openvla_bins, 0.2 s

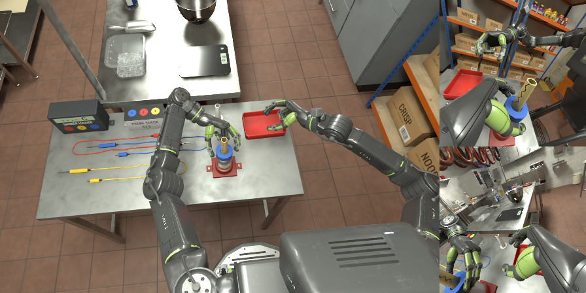R 164 -90 943, -82 31 48, -9 -90 43, 45, tips 15 17 124, 24 77 126, 6 77 125, -10 40 66, -22 39 59. L 15 13 942, 23 96 16, -96 24 -11, 68, tips 15 -6 124, 24 -88 126, 6 -88 125, -10 -40 66, -21 -39 60. Base. Camera 995, -1 -44 -90

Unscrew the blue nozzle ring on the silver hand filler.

128 128 128 128 128 128 120 128 128 128 128 128 128 128 128 128 128 128 128 128 128 128 128 128 128 128 128 128 167 128 123 128 128 133 128 128 133 128 128 128 128 128 128 128 128 128 128
